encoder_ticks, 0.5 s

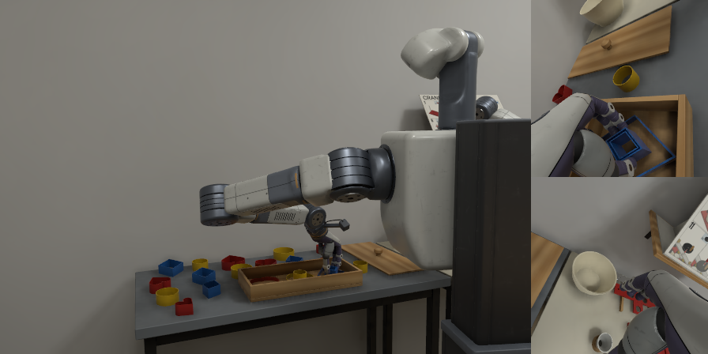R joints 76 55 -44 109 -115 99 -139, 556 -285 1141, 0 0 -100, 100 0 0, 96, tips 15 -12 123, 21 106 124, 4 106 125, -13 107 122, -28 104 102. L joints 62 60 -86 119 51 -46 29, 478 171 842, 0 0 -100, -78 63 0, 34, tips 15 -21 124, 24 -69 125, 7 -69 125, -10 -42 56, -22 -42 51. Torso joints 688. Base. Camera -766 445 1281, 99 -5 -11, -6 -100 -3
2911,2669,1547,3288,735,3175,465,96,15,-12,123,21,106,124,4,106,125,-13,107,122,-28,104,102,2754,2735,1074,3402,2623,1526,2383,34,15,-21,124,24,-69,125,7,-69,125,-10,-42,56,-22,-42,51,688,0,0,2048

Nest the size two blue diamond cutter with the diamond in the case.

2911,2669,1547,3289,735,3175,465,96,15,-12,123,21,106,124,4,106,125,-13,107,122,-28,104,102,2759,2737,1077,3406,2629,1521,2382,70,15,-4,124,24,-89,125,7,-90,125,-10,-40,61,-21,-40,54,688,0,0,2048
